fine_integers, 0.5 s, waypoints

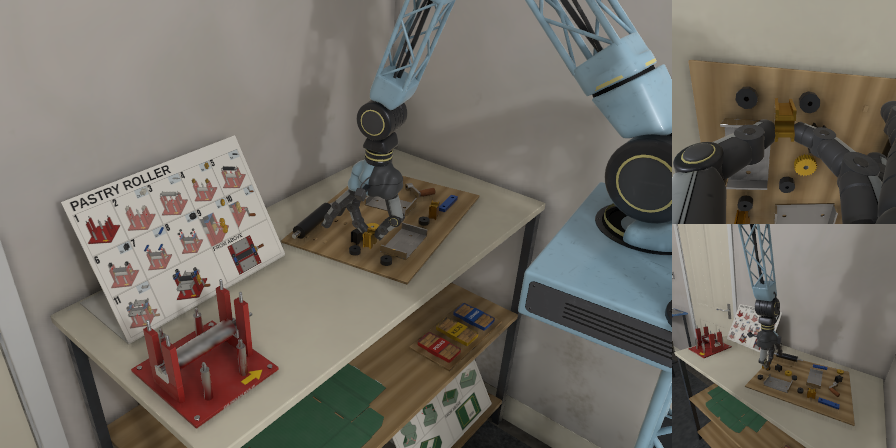R 616 -33 930, 5 1 -100, 99 15 5, 12, tips 0 -19 175, 30 102 173, 0 17 178, -30 103 173. Camera -66 1014 1707, 51 -68 -52, -80 -60 -1
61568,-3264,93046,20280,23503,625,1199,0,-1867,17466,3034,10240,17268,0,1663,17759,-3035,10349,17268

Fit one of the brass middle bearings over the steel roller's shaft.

61599,-2751,93421,20146,23650,616,0,0,1425,15636,3034,9562,17593,0,-3379,14283,-3034,10063,17395
